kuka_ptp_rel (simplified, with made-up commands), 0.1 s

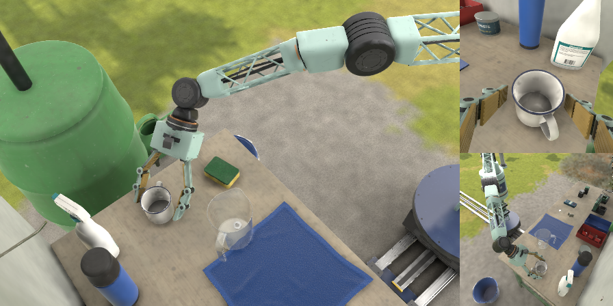R joints 36 85 27 53 54 -88, 1154 -540 43, 67 31 -67, 42 -91 0, 121. Torso joints 264. Camera 1305 96 1180, -31 -47 -83, -79 62 -6

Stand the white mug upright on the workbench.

PTP_REL {A1 0.28, A2 -0.88, A3 1.59, A4 0.41, A5 -0.21, A6 -0.88}
